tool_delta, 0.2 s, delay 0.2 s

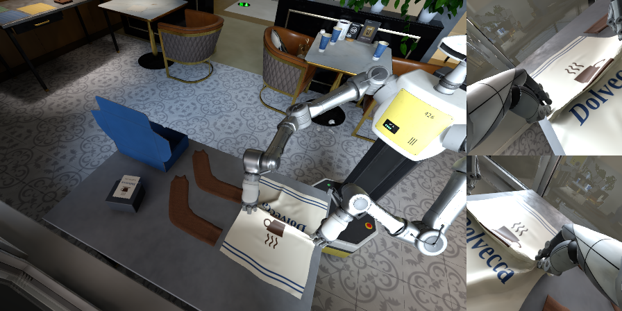R 141 887 462, 10 99 -2, -20 0 -98, 0, tips 17 43 134, 28 53 135, 6 55 134, -11 51 131. L 391 886 344, -8 99 7, 64 0 77, 0, tips 18 -43 132, 25 -57 136, 6 -56 135, -11 -57 132. Base. Camera 947, 5 76 65, 100 -6 0

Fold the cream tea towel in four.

R499500513t503528487i492483492m500493496r500501501 L508502509500500500539t497520501i500479501m500479501r500480500 B500500500
